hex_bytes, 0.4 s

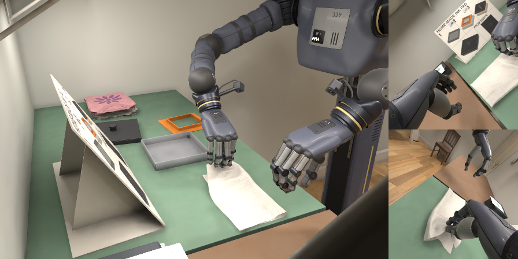R 73 428 769, 3 100 -5, 37 -6 -93, 0, tips 16 38 126, 24 50 125, 5 48 126, -13 47 122, -28 49 110. L 183 352 554, -17 99 -3, 97 17 19, 35, tips 15 -22 124, 21 -72 126, 4 -72 125, -13 -73 122, -28 -74 109. Camera 483, -1 40 92, 100 2 0

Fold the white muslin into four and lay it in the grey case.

7FE8117668008007FFFE88008008008008008008008008008008008008008008008017FF8008008007FFA2A800800800800800800800800800800800800800800800
